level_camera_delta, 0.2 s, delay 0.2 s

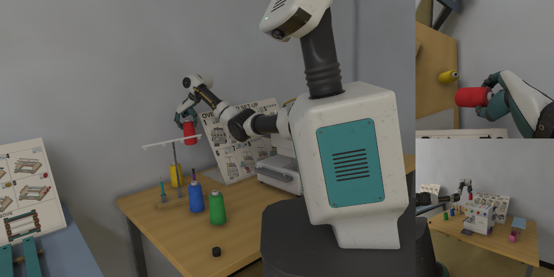R -118 279 1386, 9 94 34, -99 4 15, 43, tips 15 19 124, 24 77 126, 6 76 125, -10 43 56, -22 41 51. Base. Camera 1277, -3 25 97, 99 10 0

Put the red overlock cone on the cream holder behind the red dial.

R511402497499529500485t501519496i499489498m500491498r500500500l500500500 B500500500
